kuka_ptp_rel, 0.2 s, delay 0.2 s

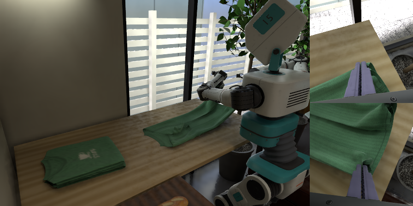R joints 115 61 -117 133 -96 59 52, 404 -170 102, 29 26 -92, 38 -91 -13, 3. L joints 76 -9 -74 62 41 -78 61, 624 -130 100, 56 -15 -82, -14 -99 8, 3. Torso joints 312. Base. Camera -527 1028 658, 81 -47 -36, -51 -86 0

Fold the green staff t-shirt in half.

R: GRIP(0.2)
L: GRIP(1.6)
